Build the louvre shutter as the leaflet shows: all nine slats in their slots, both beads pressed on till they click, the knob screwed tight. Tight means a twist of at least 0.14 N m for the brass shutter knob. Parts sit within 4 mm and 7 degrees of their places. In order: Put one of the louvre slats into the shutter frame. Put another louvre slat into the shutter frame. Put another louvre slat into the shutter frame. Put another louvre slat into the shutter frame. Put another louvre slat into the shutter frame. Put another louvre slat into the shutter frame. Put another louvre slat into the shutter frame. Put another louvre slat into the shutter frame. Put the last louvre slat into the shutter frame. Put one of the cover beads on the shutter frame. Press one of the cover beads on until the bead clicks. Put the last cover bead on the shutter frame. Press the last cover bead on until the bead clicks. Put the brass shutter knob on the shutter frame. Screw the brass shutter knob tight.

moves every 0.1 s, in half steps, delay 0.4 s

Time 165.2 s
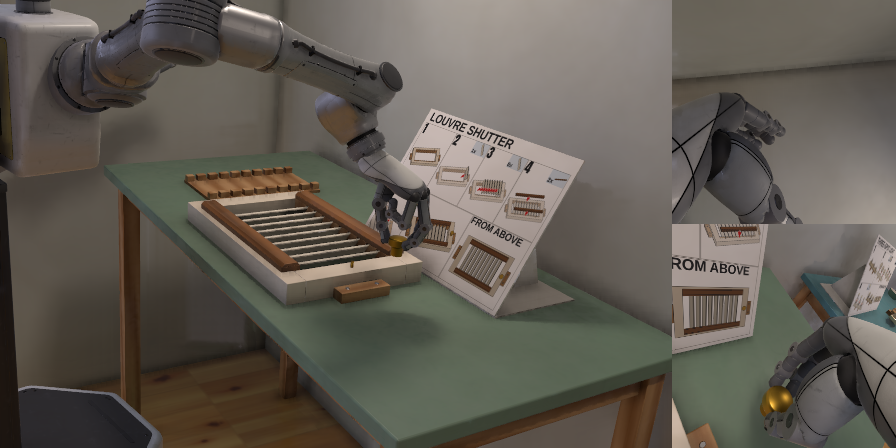C519 R535609563501600499592499460023t515529634i527567636m506568635r489545561e454524517 L402566764581444482473492404104t509510633i525388635m506387635r489387631e292642716

R484514511t502522493
Rt502522494i497487496
Rt502522494
Rt502522493
R498496500500484500500t502522493
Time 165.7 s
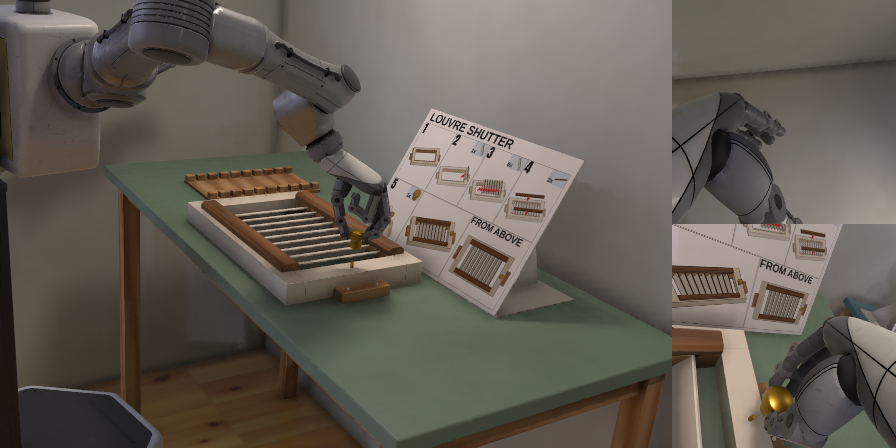C519 R521614577501600500599499484023t515529634i527567636m506568635r489546560e452524515 L402566764581445482473492404104t509510633i525388635m506387635r489387631e293642716

R498498500500458500500t502522493e473500489
R496498499500442500500t502522493
R496496499500438500500t502522493
R498496498502446500500t502521494
R502496500502464498500t501521494
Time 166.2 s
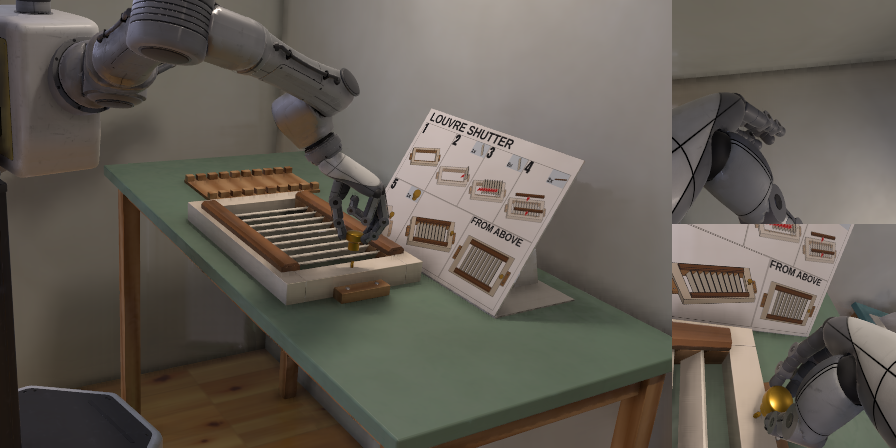C519 R520614577500600500600500493023t515529634i526568636m506568635r489546560e451524515 L402566764581445482473492404104t509510633i525388635m506387635r489387631e293642716

R502496498502480498500t501521494i497486495
Rt501521494
Rt501522493
Rt501522493
Rt501522494
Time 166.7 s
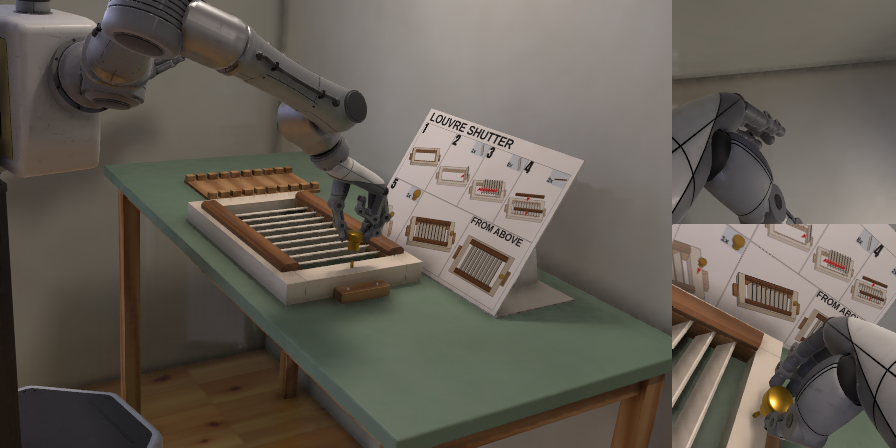C519 R520614577500600499593500536023t515529634i526568636m506568635r489546560e445521513 L402566764581445482473492404104t509510633i525388635m506387635r489387631e292642716

R498506502t501522494
R498520502t501522494
R498526502t501522494m500492497
R498522500t501522494
R498512500t501522494
R498506498t501522494
